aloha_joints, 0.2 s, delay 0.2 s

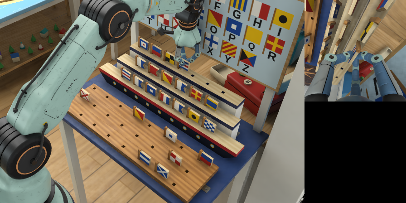R joints 1 38 61 0 68 0, 621 -5 955, 6 0 -100, 100 -1 6, 3, tips 0 -13 146, 6 5 143, -6 5 143. Torso joints 214. Base. Camera -236 -592 1733, 55 47 -69, 67 -74 2
[0.010, 0.658, 1.064, 0.006, 1.184, 0.002, 0.02, 0.000, -0.013, 0.146, 0.006, 0.005, 0.143, -0.006, 0.005, 0.143, 0.214, 0.000, 0.000, 0.000]

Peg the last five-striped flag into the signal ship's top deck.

[0.009, 0.666, 1.067, 0.005, 1.171, 0.004, 0.02, 0.000, 0.008, 0.133, -0.003, -0.010, 0.134, 0.003, -0.010, 0.134, 0.214, 0.000, 0.000, 0.000]
